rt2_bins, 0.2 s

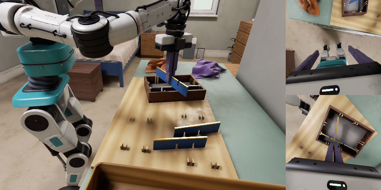R 556 -289 109, -1 0 -100, 97 24 -1, 4. L 301 -50 271, 0 0 -100, 0 -100 0, 128. Base. Camera 341 -848 373, 16 85 -50, 98 -18 0

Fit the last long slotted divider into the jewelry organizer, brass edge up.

0 146 157 127 129 128 99 254 128 128 128 128 128 128 0 128 128 128
